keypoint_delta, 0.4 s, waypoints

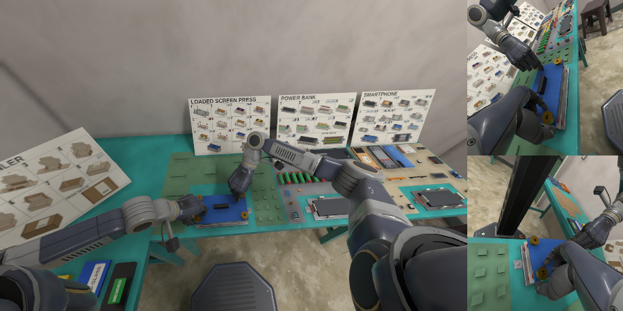R 35 589 297, 0 100 0, -57 0 -82, 22, tips 15 21 124, 15 72 125, 7 44 74, -10 40 66, -21 39 59. L -133 589 201, 0 100 0, -77 0 -64, 22, tips 15 -21 125, 16 -73 125, 6 -43 74, -10 -40 66, -21 -39 60. Base. Camera 666, 0 76 65, 100 0 0

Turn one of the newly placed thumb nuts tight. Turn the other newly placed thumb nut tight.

R503499521502499504497499496t500500500m500500500r500500500l500500500 L494498481503501503496501497t500500500i500500500m500500499r500500500l500500500 B500500500
